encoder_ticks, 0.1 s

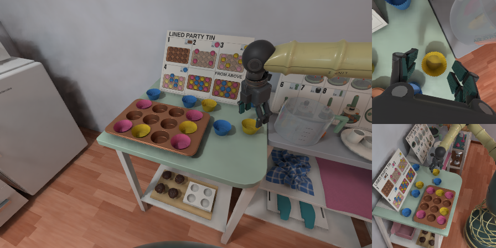R joints 120 42 71 117 99 90 -55, 662 -156 876, 15 -21 -97, -82 -57 0, 79. Torso joints 409. Head 9 41. Camera 133 13 1265, 74 12 -66, 16 -99 0
3418,2525,2853,3378,3170,3077,1427,79,409,2154,2518

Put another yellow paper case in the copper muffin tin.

3410,2538,2856,3378,3158,3083,1418,79,408,2154,2518
